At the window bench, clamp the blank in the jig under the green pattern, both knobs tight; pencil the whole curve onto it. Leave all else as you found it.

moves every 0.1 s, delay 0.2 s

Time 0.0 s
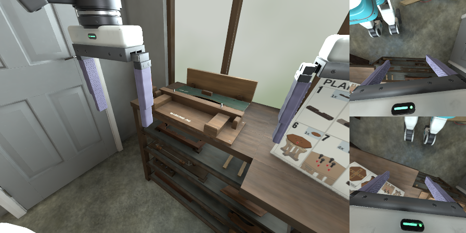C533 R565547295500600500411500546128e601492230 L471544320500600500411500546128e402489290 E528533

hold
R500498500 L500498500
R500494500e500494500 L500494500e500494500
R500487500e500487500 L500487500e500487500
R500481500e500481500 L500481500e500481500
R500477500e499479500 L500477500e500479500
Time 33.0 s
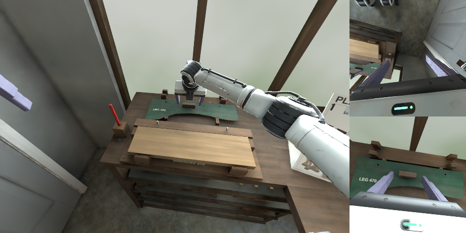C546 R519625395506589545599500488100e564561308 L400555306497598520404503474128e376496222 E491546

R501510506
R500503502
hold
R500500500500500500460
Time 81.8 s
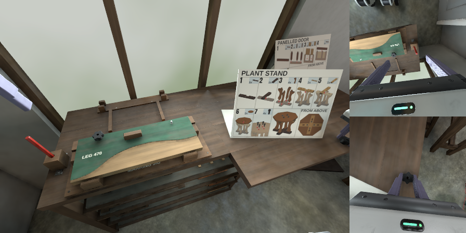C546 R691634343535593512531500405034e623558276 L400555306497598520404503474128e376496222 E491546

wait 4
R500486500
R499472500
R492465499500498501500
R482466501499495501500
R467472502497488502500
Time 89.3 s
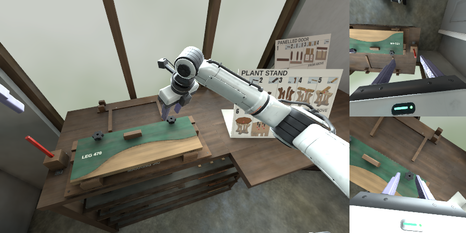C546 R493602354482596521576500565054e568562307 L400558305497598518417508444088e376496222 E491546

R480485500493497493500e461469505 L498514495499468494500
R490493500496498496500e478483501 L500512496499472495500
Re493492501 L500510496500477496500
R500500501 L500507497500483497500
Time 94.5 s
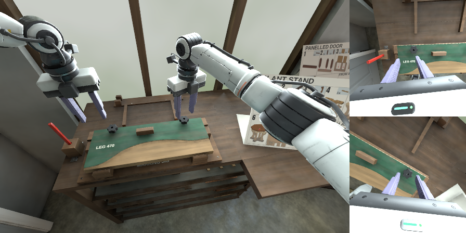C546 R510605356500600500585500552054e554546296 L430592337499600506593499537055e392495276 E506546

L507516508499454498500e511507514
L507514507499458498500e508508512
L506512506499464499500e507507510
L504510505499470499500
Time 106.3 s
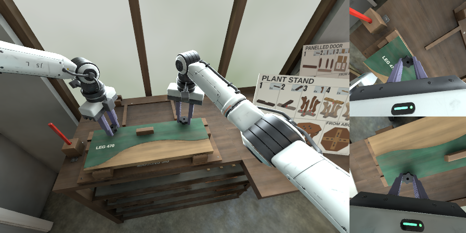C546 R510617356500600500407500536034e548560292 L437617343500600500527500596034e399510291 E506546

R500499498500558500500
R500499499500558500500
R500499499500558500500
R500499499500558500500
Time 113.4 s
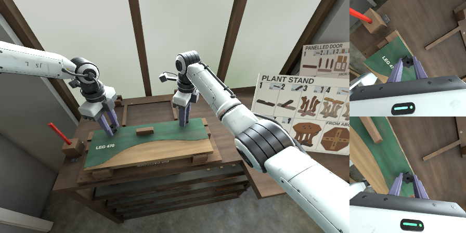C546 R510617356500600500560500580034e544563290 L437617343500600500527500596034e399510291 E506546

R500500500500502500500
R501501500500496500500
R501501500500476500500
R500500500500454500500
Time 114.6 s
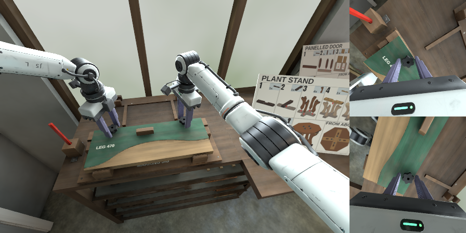C546 R510617356500600500435500576049e548560292 L437617343500600500527500596049e399510291 E506546

R500500500499442500500
R500500500500442500500
R500500500500442500500
R500500500500443500500
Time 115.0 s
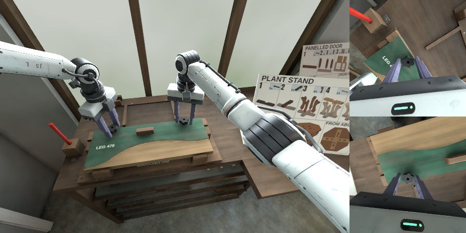C546 R510617356500600500400500499049e550559292 L437617343500600500527500596049e399510291 E506546

R500500500500443500500e506494503
R500500500500442500500
R500499500500442500500
R500500500500442500500
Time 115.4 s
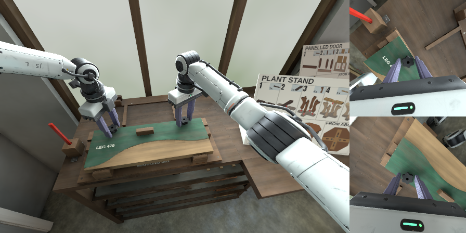C546 R510617356500600500436500423049e552556293 L437617343500600500527500596049e399510291 E506546

R500500500500442500500
R500500500500443500500
R500500500500443500500
R500500500500442500500
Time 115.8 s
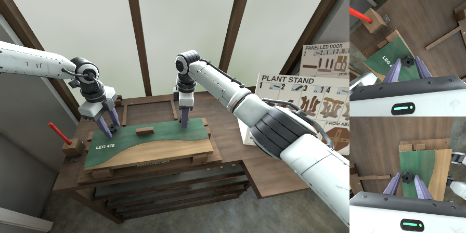C546 R510617356500600500518500402049e553555294 L437617343500600500527500596049e399510291 E506546

R500500500500442500500
R500500500500446500460 L500500500500500500460
R500500501500466500460 L500500500500500500460
R500500500500488500460 L500500500500500500460
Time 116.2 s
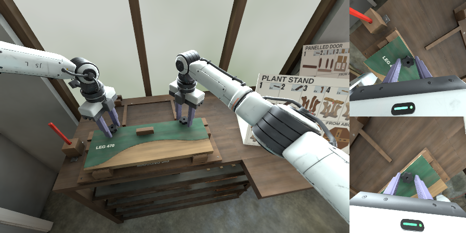C546 R510617356500600500587500450049e553554294 L437617343500600500527500596049e399510291 E506546

hold
R501500500500501500464 L500500500500500500460
L500500499499500500490
L500500499499500500490
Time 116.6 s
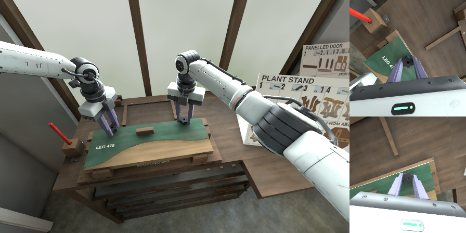C546 R510617356500600500595500469035e553554294 L437617343500600500527500596035e399510291 E506546

L500500499500500500490
R501500500500500500500
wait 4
R501500500500524500500
R501500500500549500500e500500500
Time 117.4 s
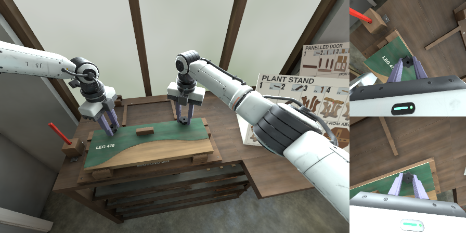C546 R510617356500600500595500468034e553554294 L437617343500600500527500596034e399510291 E506546

R501500500500558500500
R501500500500558500500
R501500500500558500500
R501500499500559500500
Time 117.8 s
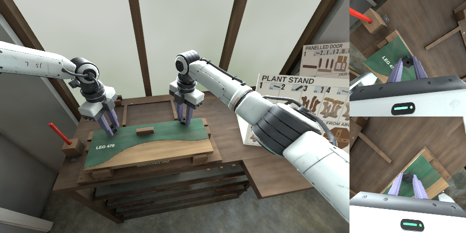C546 R510617356500600500554500416034e553555294 L437617343500600500527500596034e399510291 E506546

R501500499500559500500
R501500499500559500500
R501500499500559500500
R501500498500559500500e501503499
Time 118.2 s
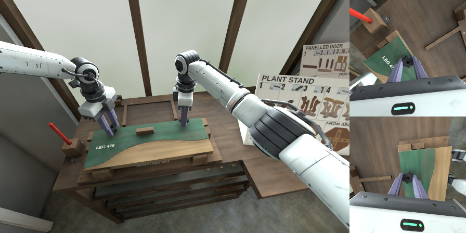C546 R510617356500600500471500404034e551556293 L437617343500600500527500596034e399510291 E506546

R501499498500558500500
R501499498500558500500
R501499498500559500500
R501499498500559500500
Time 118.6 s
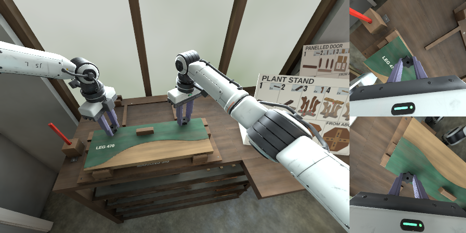C546 R510617356500600500413500451034e551557293 L437617343500600500527500596034e399510291 E506546

R500499498500558500500
R500499498500558500500
R500499498500559500500
R500499498500559500500
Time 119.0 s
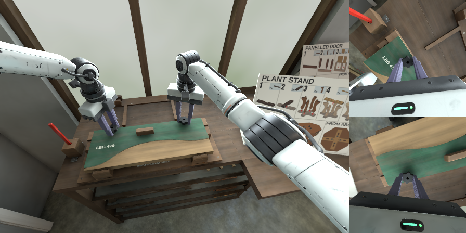C546 R510617356500600500411500545034e548560292 L437617343500600500527500596034e399510291 E506546

R499499498500558500500e498503499
R499499498500558500500
R499499498500559500500
R499499499500559500500
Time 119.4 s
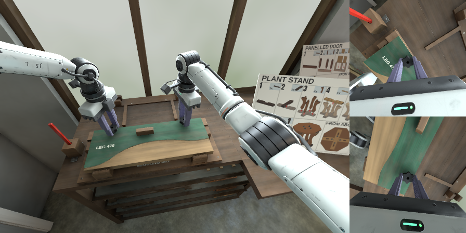C546 R510617356500600500478500597034e547561291 L436617343500600500527500596034e399510291 E506546

R499499499500558500500
R499499499500554500515 L500500499500500500515
R499499499500534500500
hold
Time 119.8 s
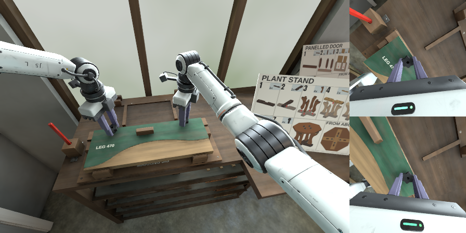C546 R510617356500600500560500580034e544563290 L437617343500600500527500596034e399510291 E506546

hold
R500499500500500500500
hold
R500501500500496500500
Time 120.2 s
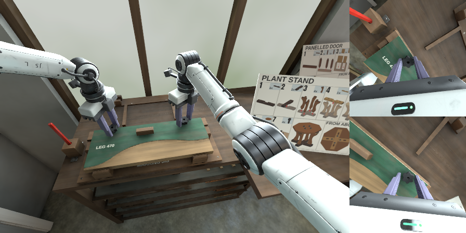C546 R510617356500600500575500566049e544563290 L437617343500600500527500596050e399510291 E506546

R500500500500475500500
R501500500500454500500
R501500500500445500500e508496503
R500500500500443500500
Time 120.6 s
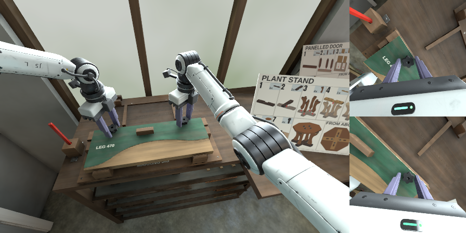C546 R510617356500600500564500577049e544563290 L437617343500600500527500596049e399510291 E506546

R500500500500442500500
R500500500500442500500
R500500500500442500500
R500500500500442500500
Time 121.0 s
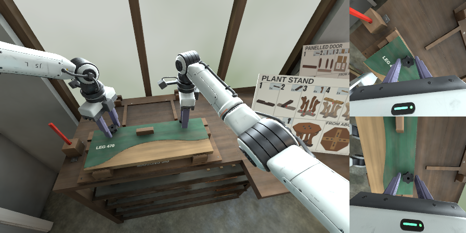C546 R510617356500600500473500596049e547561291 L437617343500600500527500596049e399510291 E506546

R500500500499442500500
R500499500499443500500
R499500500500443500500e506494503
R500500500500442500500
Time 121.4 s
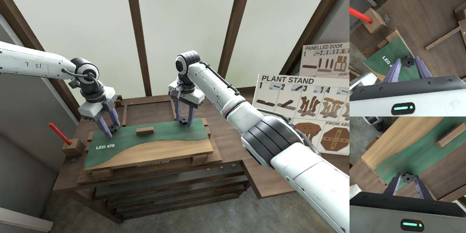C546 R510617356500600500409500541049e549559292 L437617343500600500527500596049e399510291 E506546

R500500500500442500500
R500500500500442500500
R500500500500442500500
R500500500500443500500
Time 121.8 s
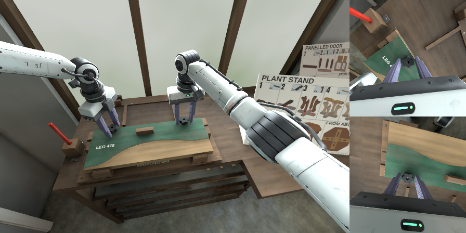C546 R510617356500600500410500457049e551557293 L437617343500600500527500596049e399510291 E506546

R500500500500443500500
R500500500500442500500
R500500500500442500500
R500500500500442500500
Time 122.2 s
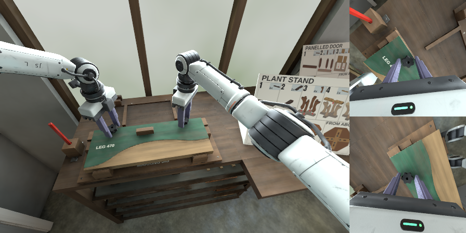C546 R510617356500600500464500407049e552556293 L437617343500600500527500596049e399510291 E506546

R500500500500442500500
R501499501500443500500e503493502
R500500500500443500500
R500500500500446500460 L500500500500500500460
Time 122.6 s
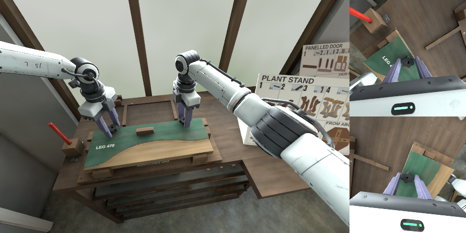C546 R510617356500600500558500419049e553554294 L437617343500600500527500596049e399510291 E506546

R500500500500466500460 L500500500500500500460
R500499500500488500460 L500500500500500500460
R500500500
R501500500500500500465 L500500500500500500460
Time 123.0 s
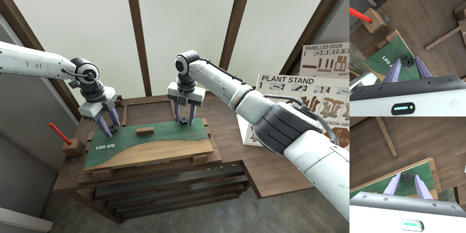C546 R510617356500600500595500468042e553553294 L437617343500600500527500596049e399510291 E506546

L500500499499500500490
L500500499499500500490
L500500499500500500490
hold
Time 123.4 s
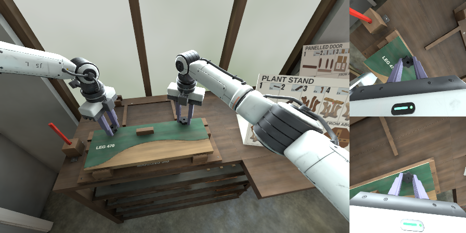C546 R510617356500600500595500469034e554553294 L437617343500600500527499596034e399511291 E506546

hold
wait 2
R501500500500524500500
R501500500500548500500
R501500500500556500500
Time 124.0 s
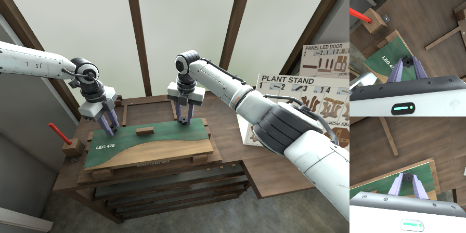C546 R510617356500600500590500456034e553554294 L437617343500600500527499596034e399510291 E506546

R501500500500557500500
R501500500500558500500e500500500
R501500499500558500500
R501500499500557500500
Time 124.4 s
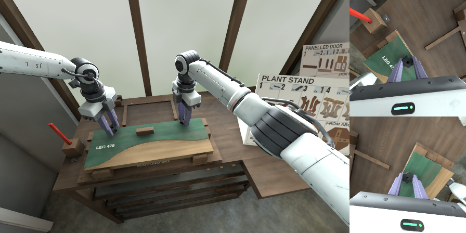C546 R510617356500600500527500404034e552555294 L437617343500600500527499596034e399510291 E506546

R501500499500557500500
R501500499500557500500
R501500499500557500500
R501500498500557500500
